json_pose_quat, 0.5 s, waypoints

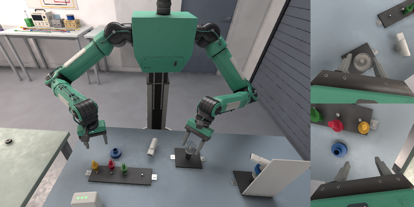R 488 -339 73, 1 0 -100, 26 -97 0, 72. L 546 94 91, 33 -34 -88, -71 -70 0, 60. Camera 958 -109 676, -78 7 -62, 7 100 2
{"right": {"position": [0.488, -0.339, 0.073], "rotation": [0.001, 0.991, 0.131, 0.007], "gripper": 0.072}, "left": {"position": [0.546, 0.094, 0.091], "rotation": [0.095, 0.894, -0.376, 0.223], "gripper": 0.060}}

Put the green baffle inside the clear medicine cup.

{"right": {"position": [0.539, -0.269, 0.106], "rotation": [-0.014, 0.985, 0.130, 0.115], "gripper": 0.028}, "left": {"position": [0.536, 0.113, 0.181], "rotation": [0.093, 0.895, -0.375, 0.221]}}
